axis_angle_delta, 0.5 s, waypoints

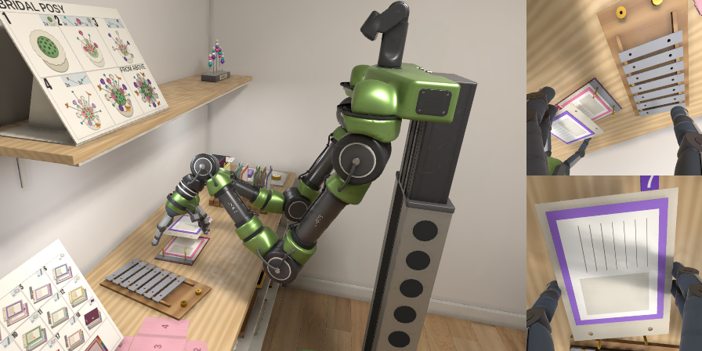R 633 -73 67, -1 -1 -100, -100 1 1, 126, tips 0 -73 146, 12 73 147, -12 73 146. L 570 140 165, 12 -18 -98, 66 75 -6, 126, tips 0 79 144, 12 -77 144, -12 -78 145. Base. Camera 155 1094 760, 17 -92 -36, -98 -20 6

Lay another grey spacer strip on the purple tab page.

right position: 0.0 0.0 0.0; rotation: 0.26 0.26 0.93 0.5; gripper: 11.3; thumb: 0.0 0.8 0.3; index: 0.0 -0.6 0.3; middle: 0.0 -0.5 0.1
left position: 0.1 7.7 -11.0; rotation: 0.24 0.22 0.95 27.3; thumb: 0.0 0.0 0.0; index: 0.0 -0.1 0.0; middle: 0.0 0.0 0.0
base: 0.0 0.0 0.0
